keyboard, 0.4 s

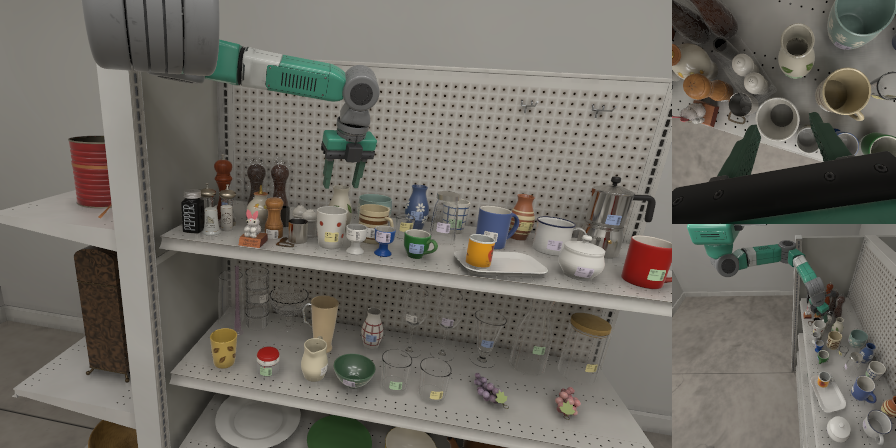R 25 199 940, -10 94 33, 95 0 31, 61. Base. Camera 358, 2 31 95, 100 -6 0

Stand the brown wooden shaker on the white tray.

> a94 r3 w25 q1 x3
